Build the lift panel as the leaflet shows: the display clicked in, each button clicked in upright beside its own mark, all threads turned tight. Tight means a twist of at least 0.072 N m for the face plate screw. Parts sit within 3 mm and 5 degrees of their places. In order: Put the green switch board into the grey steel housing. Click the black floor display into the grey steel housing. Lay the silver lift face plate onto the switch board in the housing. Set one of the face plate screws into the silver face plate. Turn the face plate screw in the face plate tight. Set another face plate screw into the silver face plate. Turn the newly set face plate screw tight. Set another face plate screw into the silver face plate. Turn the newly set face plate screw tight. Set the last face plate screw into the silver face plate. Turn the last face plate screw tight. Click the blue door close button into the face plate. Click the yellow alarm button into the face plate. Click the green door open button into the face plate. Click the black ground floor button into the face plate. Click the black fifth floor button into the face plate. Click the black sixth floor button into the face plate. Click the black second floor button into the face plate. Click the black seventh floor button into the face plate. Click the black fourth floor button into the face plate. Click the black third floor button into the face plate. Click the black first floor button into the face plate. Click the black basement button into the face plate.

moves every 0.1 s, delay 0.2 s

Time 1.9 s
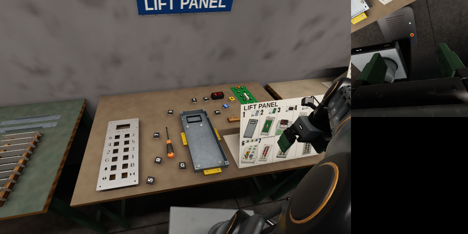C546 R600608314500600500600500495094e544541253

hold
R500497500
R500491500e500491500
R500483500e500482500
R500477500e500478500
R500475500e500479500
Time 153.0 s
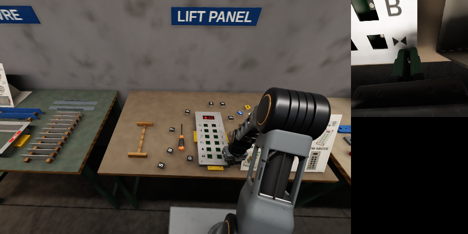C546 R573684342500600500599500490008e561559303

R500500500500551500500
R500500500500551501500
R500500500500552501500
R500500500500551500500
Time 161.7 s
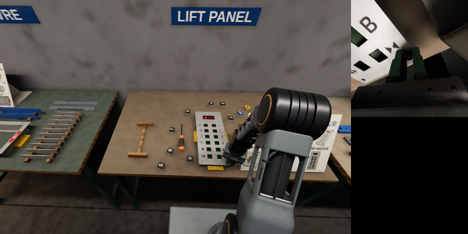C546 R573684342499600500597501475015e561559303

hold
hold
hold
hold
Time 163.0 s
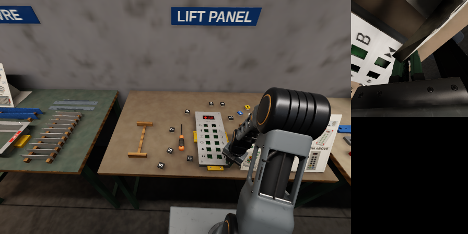C546 R573684341500600500556500417008e561559303

R499500500500551500500
R499500501500552500500
R499500501500552500500
R499500501501548501510
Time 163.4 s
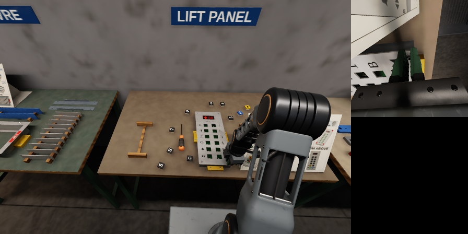C546 R573684341500600500482500402008e561559303

R499500501501533501507
hold
R500500502500485500500
R500500502500460500500
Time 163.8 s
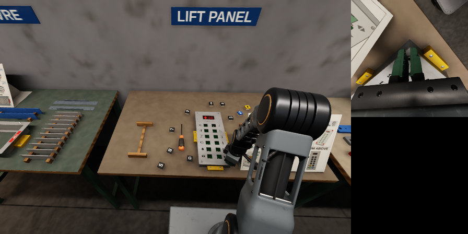C546 R573684341500600500438500422008e561559303

R499500500500448500500
R500500499500447500500
R500500500500448500500
R500500500500447500500
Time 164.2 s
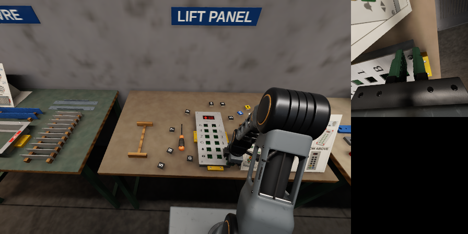C546 R573684342500600500502500400015e561559303

R500499500500447500500
R500499500500447500500
R500500500500447500500
R500500500500448500485
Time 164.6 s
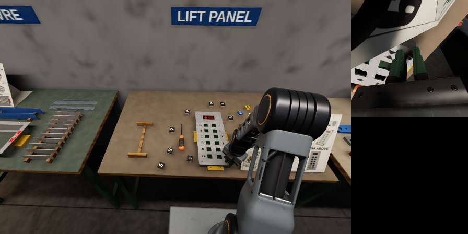C546 R573684342500600500573500432015e561559303

R500500500500448500500
R500500500500451499500
R500500500500470499500
R500500500500489500500
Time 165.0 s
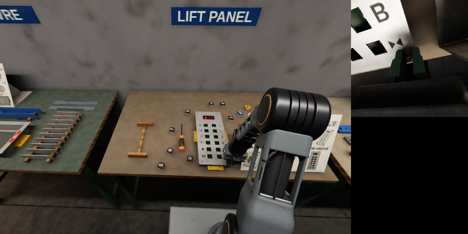C546 R573684342500600500600500502015e561559303

hold
hold
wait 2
R500500500500522500500
R500500500500543500500
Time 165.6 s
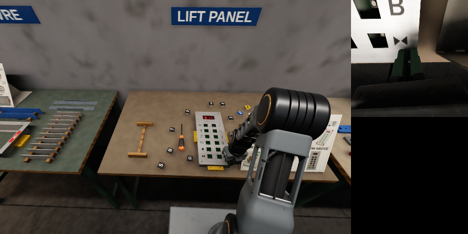C546 R573684342500600500599500512008e561559303

R500500500500550500500
R500500500500551500500
R500500500501551500500
R500500500501551500500
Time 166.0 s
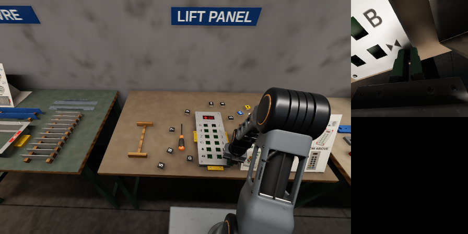C546 R573684342500600500588500453008e561559303

R500500500500551501500
R500500500500551501500
R499500501500552500500
R499500501500551500500
